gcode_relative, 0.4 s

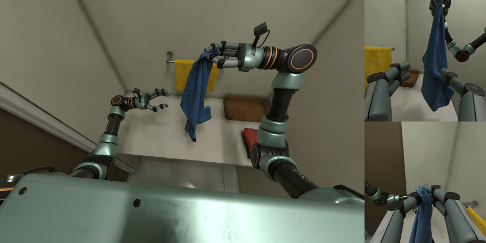R 509 -44 585, 12 99 -5, 99 -12 10, 0, tips 0 -6 146, 12 3 147, -12 6 148. L 535 128 342, 10 -99 13, -99 -11 0, 60, tips 0 39 145, 12 -38 147, -12 -38 147. Base. Head 5 57. Camera 124 6 790, 54 5 -84, 9 -100 0

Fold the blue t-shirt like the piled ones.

T1 G91 G1 X-0.1 Y-0.3 Z0.0
T2 G91 G1 X-6.6 Y-31.1 Z-18.0 A-4.3 B-0.2 C-0.7 S60.2
